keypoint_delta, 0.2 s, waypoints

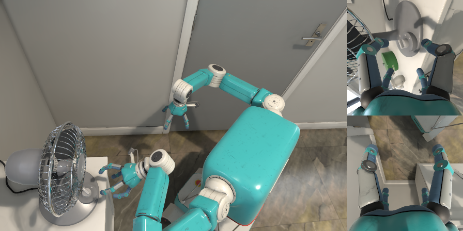R 141 992 705, 0 100 0, -62 0 -78, 126, tips 0 -73 123, 72 0 123, 0 72 123, -72 0 123. L -112 887 326, -82 54 -18, 21 59 78, 87, tips 0 50 123, 50 0 123, 0 -50 123, -50 0 123. Camera 982, 11 80 59, 99 -13 0

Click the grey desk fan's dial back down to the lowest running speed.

done
